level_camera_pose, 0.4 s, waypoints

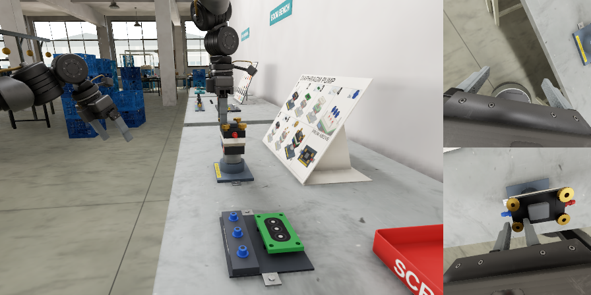R 0 144 757, 0 100 0, 14 0 -99, 27. L -310 187 734, 32 91 27, 81 -11 -58, 110. Base. Camera 298, -1 29 96, 100 2 0
R500536439500600500514500401027 L422547434532591527581489442110 B500500500

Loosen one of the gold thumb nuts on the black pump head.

R500536439500600500434500425027
